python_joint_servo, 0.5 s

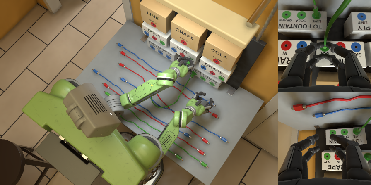R joints 2 -49 65 100 14 -72 -64, 531 -237 132, 82 -12 -56, 14 99 0, 28, tips 19 -22 147, 18 22 146, -18 22 147, -18 -22 147. L joints -36 -8 73 57 -2 -90 -33, 625 -55 211, 81 -1 -59, 1 100 0, 3, tips 18 10 145, 18 -9 144, -18 -6 144, -18 5 145. Torso joints 625. Base. Camera -9 -361 1571, 24 28 -93, 60 -79 -9
right.servo_j([0.037, -0.851, 1.136, 1.750, 0.245, -1.252, -1.113])
right.gripper.move(0.028)
right.move_thumb(0.019, -0.022, 0.147)
right.move_index(0.018, 0.022, 0.146)
right.move_middle(-0.018, 0.022, 0.147)
right.move_ring(-0.018, -0.022, 0.147)
left.servo_j([-0.633, -0.138, 1.278, 0.995, -0.040, -1.579, -0.569])
left.gripper.move(0.003)
left.move_thumb(0.018, 0.010, 0.145)
left.move_index(0.018, -0.009, 0.144)
left.move_middle(-0.018, -0.006, 0.144)
left.move_ring(-0.018, 0.005, 0.145)
torso.move(0.625)
base.move(0.000, 0.000, 0.000)

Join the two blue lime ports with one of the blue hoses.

right.servo_j([-0.043, -0.786, 1.152, 1.674, 0.083, -1.317, -0.885])
right.move_middle(-0.018, 0.021, 0.146)
right.move_ring(-0.018, -0.021, 0.146)
left.servo_j([-0.726, -0.301, 1.424, 1.122, -0.044, -1.810, -0.418])
left.gripper.move(0.029)
left.move_thumb(0.018, 0.022, 0.147)
left.move_index(0.018, -0.023, 0.147)
left.move_middle(-0.018, -0.022, 0.147)
left.move_ring(-0.018, 0.022, 0.147)
